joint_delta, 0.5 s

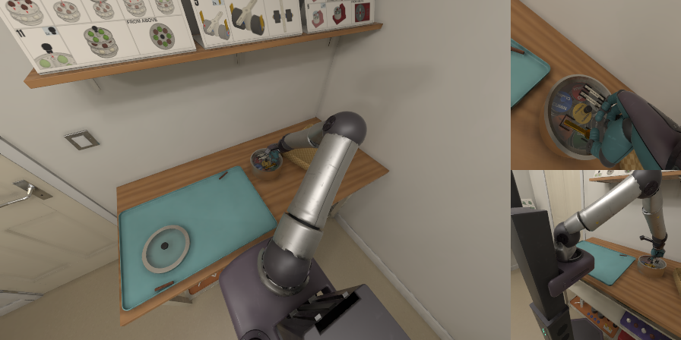R joints 59 56 31 88 -8 14 -37, 561 -297 982, -4 0 -100, 100 -4 -4, 4, tips 18 33 106, 18 61 107, 7 43 72, -10 41 61, -22 40 55. Torso joints 823. Base. Camera 10 115 1705, 56 -31 -77, -48 -88 0

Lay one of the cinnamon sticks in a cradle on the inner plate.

R531472533519507503491501t500500500i500499500m499500503r500500505l501499504 B500500500
